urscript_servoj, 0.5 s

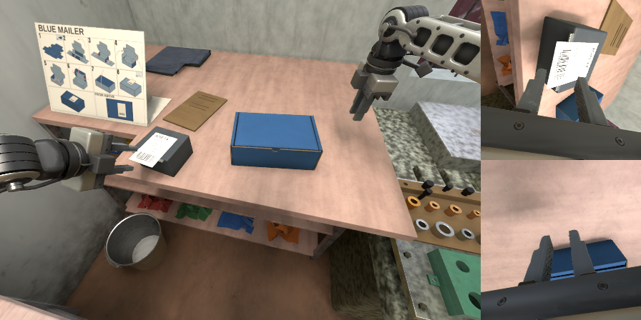R joints 90 37 -90 54 -90 90 -69, 581 -323 139, 0 0 -100, -100 8 0, 22. L joints 112 82 -134 131 -138 35 -38, 434 266 114, 66 -26 -71, 66 -26 71, 37. Torso joints 446. Base. Head 0 49. Camera 117 0 467, 66 0 -75, 0 -100 0
servoj([1.5633, 0.6467, -1.5669, 0.9380, -1.5781, 1.5672, -1.1983]) # right
rq_move(203) # right
servoj([1.9506, 1.4252, -2.3372, 2.2807, -2.4152, 0.6135, -0.6697]) # left
rq_move(168) # left
set_torso([0.446])
set_base([0.000, 0.000, 0.0000])
set_head([-0.0007, 0.8495])

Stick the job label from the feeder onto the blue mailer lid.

servoj([1.5627, 0.6457, -1.5669, 0.9360, -1.5781, 1.5668, -1.1991]) # right
servoj([1.8301, 1.2577, -2.3012, 2.1570, -2.5354, 0.5435, -0.5019]) # left
rq_move(205) # left
set_base([0.000, 0.000, -0.0004])
